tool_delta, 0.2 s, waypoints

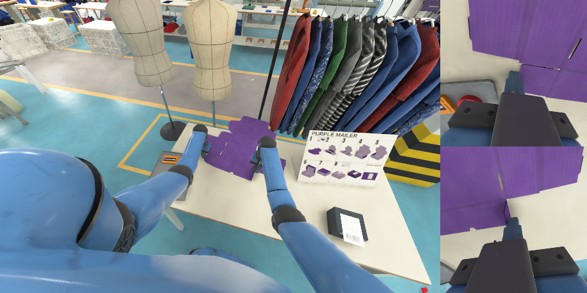R 205 761 451, -1 100 0, 91 1 -41, 0. L -102 820 590, 1 100 0, 91 -1 -42, 0. Camera 832, 0 78 63, 100 0 0

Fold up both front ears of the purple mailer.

R500466514501500500501 L501501500499500500500
